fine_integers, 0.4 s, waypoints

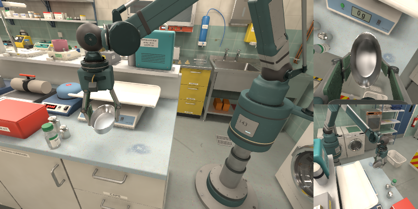R 954 -239 1062, 0 0 -100, -91 42 0, 93. Camera 1067 300 1420, -50 -71 -49, -83 56 4
95378,-23936,106235,16958,-26413,29,9269

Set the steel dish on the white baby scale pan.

92544,-28890,109509,20596,-23753,-36,8299
